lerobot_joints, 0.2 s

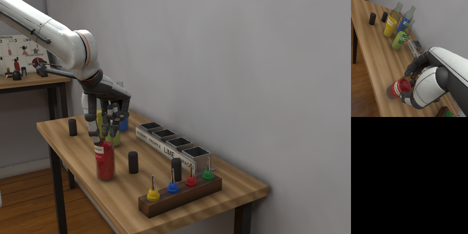R joints 38 -1 123 25 67 -118, 468 -148 140, -1 0 -100, 79 61 -1, 46, tips 21 33 176, 34 100 178, 8 102 177, -14 58 84, -30 57 76. Torso joints 518. Base. Camera 91 -1099 507, 53 80 -30, 83 -55 -1
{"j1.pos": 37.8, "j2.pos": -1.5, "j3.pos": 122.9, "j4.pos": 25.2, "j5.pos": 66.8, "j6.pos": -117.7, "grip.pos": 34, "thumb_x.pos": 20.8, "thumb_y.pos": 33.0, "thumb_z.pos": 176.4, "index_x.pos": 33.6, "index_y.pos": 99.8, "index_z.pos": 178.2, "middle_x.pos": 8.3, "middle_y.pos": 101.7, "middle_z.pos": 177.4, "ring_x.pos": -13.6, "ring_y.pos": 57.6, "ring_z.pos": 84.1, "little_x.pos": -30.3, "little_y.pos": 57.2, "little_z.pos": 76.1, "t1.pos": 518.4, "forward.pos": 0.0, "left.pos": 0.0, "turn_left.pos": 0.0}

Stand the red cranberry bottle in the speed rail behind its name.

{"j1.pos": 37.5, "j2.pos": -3.1, "j3.pos": 120.8, "j4.pos": 22.7, "j5.pos": 69.8, "j6.pos": -115.5, "grip.pos": 23, "thumb_x.pos": 24.8, "thumb_y.pos": 67.0, "thumb_z.pos": 167.2, "index_x.pos": 31.1, "index_y.pos": 80.1, "index_z.pos": 173.3, "middle_x.pos": 8.1, "middle_y.pos": 87.4, "middle_z.pos": 173.3, "ring_x.pos": -13.7, "ring_y.pos": 58.5, "ring_z.pos": 81.2, "little_x.pos": -30.2, "little_y.pos": 58.4, "little_z.pos": 74.0, "t1.pos": 518.6, "forward.pos": 0.0, "left.pos": 0.2, "turn_left.pos": 0.0}
